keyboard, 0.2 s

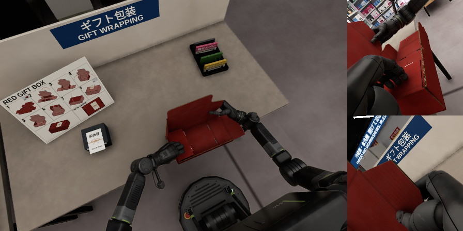R 195 907 408, -96 -3 -29, -28 -21 94, 0, tips 16 42 123, 21 56 124, 5 51 124, -12 48 119, -27 52 109. L 18 958 190, 25 95 16, -78 30 -55, 62, tips 15 -10 124, 21 -86 125, 4 -86 125, -12 -86 121, -27 -88 109. Base. Camera 1818, 1 92 39, 100 -1 0

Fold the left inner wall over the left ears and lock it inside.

L> d1 w3 i1 e2 l2 x16 thumb 1 -14 -1 index 0 5 0 ring 0 2 0 little 0 2 0
